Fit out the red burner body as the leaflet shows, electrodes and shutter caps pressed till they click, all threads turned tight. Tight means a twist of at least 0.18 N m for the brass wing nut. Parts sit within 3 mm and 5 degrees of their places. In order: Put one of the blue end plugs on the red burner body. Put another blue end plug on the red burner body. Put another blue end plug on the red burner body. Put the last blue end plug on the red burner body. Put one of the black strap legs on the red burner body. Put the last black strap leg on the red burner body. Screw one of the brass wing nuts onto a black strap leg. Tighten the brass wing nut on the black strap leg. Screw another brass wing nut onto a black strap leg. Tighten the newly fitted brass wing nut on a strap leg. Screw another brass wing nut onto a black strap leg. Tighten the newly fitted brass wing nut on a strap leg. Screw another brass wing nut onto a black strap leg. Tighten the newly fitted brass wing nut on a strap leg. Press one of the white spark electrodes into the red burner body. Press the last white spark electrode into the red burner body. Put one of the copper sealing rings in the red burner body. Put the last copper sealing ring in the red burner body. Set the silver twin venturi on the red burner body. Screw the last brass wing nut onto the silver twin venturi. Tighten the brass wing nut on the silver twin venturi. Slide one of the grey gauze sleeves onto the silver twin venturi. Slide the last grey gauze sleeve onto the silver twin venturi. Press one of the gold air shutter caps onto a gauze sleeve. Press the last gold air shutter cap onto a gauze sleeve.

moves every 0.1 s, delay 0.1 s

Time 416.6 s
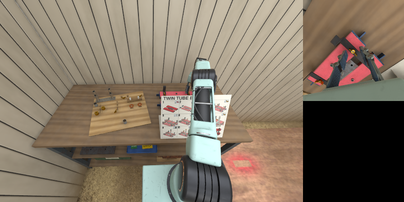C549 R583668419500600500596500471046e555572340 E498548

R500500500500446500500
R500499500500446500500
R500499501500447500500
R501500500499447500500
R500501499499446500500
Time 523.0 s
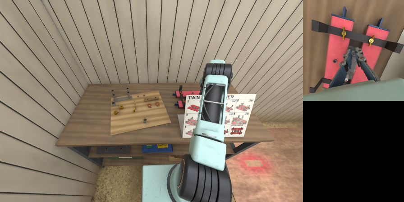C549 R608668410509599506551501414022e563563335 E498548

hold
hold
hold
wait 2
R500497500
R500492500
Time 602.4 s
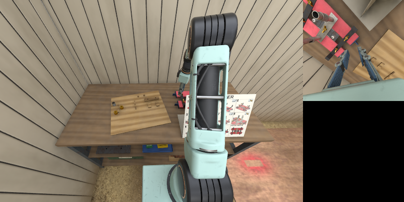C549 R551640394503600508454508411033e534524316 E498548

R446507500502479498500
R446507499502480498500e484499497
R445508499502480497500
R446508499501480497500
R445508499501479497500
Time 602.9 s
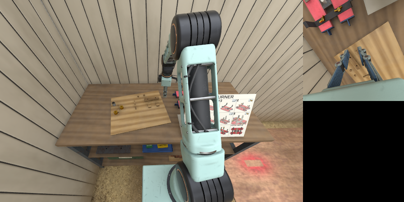C549 R518645393504599513497513401033e520523314 E498548

R448508500502480497500
R446507500502480496500
R447507499502480496500
R445508499502479496500
R447507500502480496500
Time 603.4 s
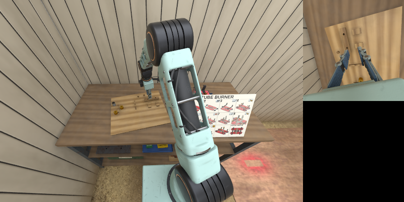C549 R489649393506598518536515408033e507527314 E498548

R445508500501480496500
R446508499501480495500
R447508499502480495500
R447507500502480495500e478518502
R446507499501480495500
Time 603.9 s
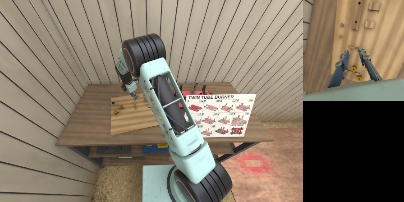C549 R459653393507597523569511429033e492536315 E498548

R446508500501480495500
R446508499501480495500
R446508499502480495500
R451507500502482495500
R456506500501484495500
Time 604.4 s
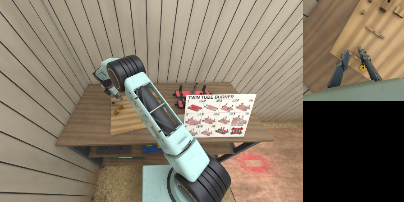C549 R430657392509596527591503459033e478551316 E498548

R468505500501488496500
R481503500501493498500
R492501500
hold
R500500500
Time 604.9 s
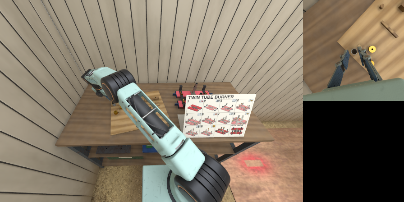C549 R420659392509595529595500470033e473560315 E498548

hold
R500501500
R500508500500499500500
R499516500
R500520500
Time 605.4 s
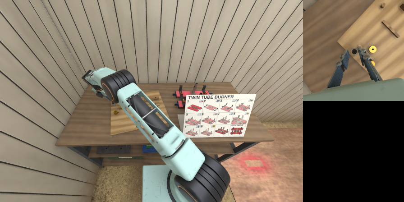C549 R420661392509595529596500471033e473560315 E498548

R500519500
R500515500
R500513500
R500509500
R500506500
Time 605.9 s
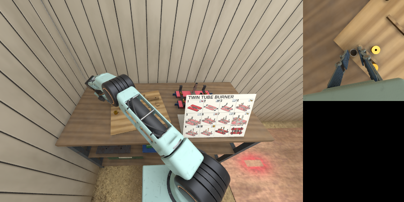C549 R420670392509595529596500471033e471566316 E498548

hold
R500501500
R500500500500500500489
hold
hold
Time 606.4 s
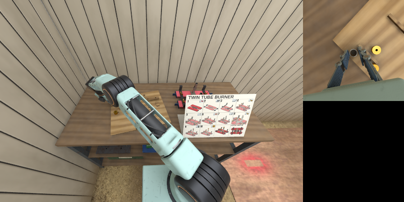C549 R420671392509595529596500471027e471566316 E498548

hold
hold
hold
R500500500500500500495
hold
hold
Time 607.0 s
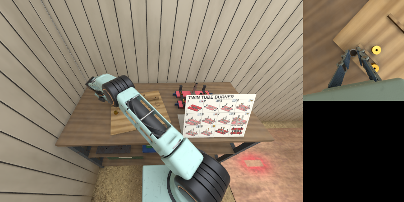C549 R420671392509595529596500471025e471566317 E498548

R500493500
R502485501
R511480502
R524480504500501500500
R539482508500502500500
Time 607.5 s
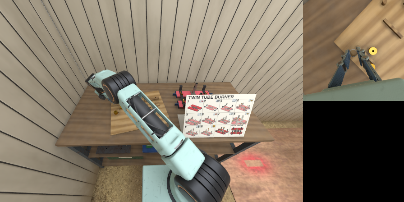C549 R425663393509595530596500470025e474558316 E498548

R550486510499502500500
R555489511499502500500
R555490511499502500500
R554489511500502499500e530477506
R555489511500502499500e530479505
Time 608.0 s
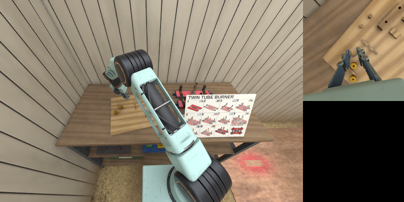C549 R454657399510595529594501467025e490542319 E498548

R555489511499502500500
R554490511499502500500
R553490511500503500500
R553490510500503499500
R554489510
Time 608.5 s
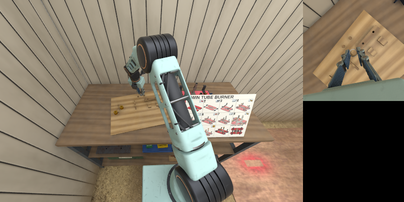C549 R481652404510595529593501463025e503535320 E498548

R555489511500502499500
R554490511500502500500
R554489511500502500500
R554489511500502500500
R554489511500502500500
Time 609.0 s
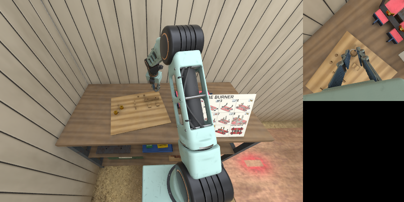C549 R514645411512595528592500460025e521529320 E498548

R553490511500502500500
R555490511500502499500e531500502
R555489510500502499500e531501502
R554489511500502500500e528503501
R554490511500502500500
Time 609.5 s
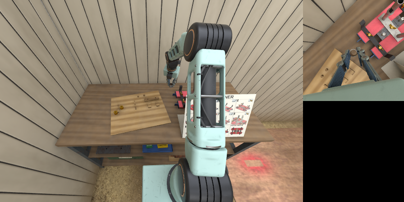C549 R544639417513595527590500457025e538529321 E498548

R554490511500502500500
R553489511501502500500
R553490511501502499500
R554489511500502499500
R554489511500502500500
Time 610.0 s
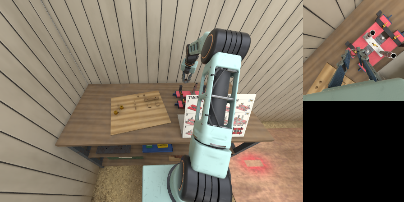C549 R571634423514595527589500454025e549533323 E498548

R550491510501502500500
R545492508
R533494506500501499500
R520496504
R508498502
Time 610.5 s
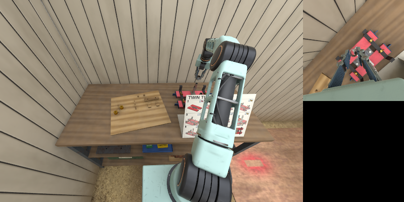C549 R594630427515595526587500451025e561543326 E498548

hold
hold
hold
R500503499501500502500
R499507496503500504500
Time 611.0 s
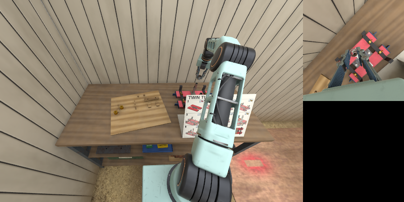C549 R595630427514595527587501451025e562543326 E498548

R499512493504500507500
R499516491505500509500
R499515492504500508500
R499511495503500505500
R498508498
